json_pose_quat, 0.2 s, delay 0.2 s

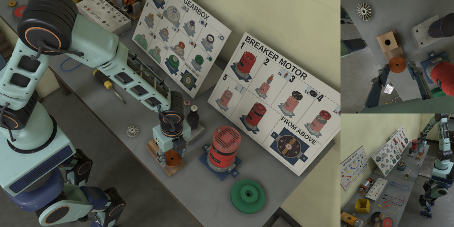R 324 -311 61, 0 -1 -100, 98 -19 0, 56. Base. Camera 16 -643 1005, 37 41 -84, 74 -67 0
{"arm": {"position": [0.324, -0.311, 0.061], "rotation": [0.004, 0.771, 0.637, 0.000], "gripper": 0.056}, "base": [0.000, 0.000, 0.000]}

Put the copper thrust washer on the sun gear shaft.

{"arm": {"position": [0.354, -0.251, 0.113], "rotation": [0.002, 0.771, 0.636, -0.001], "gripper": 0.047}}
